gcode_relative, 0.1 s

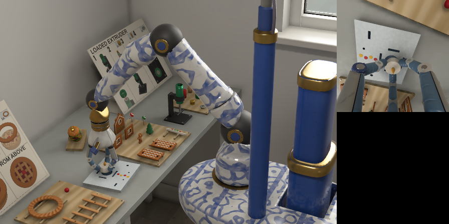R 508 83 30, 0 -1 -100, 98 -19 0, 30, tips 0 -23 146, 21 12 146, -20 11 146. Base. Camera -475 1357 1085, 44 -76 -48, -88 -48 -4

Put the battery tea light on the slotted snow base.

G91 G1 X-1.0 Y-0.3 Z-1.2 A0.2 B0.0 C0.0 S15.5
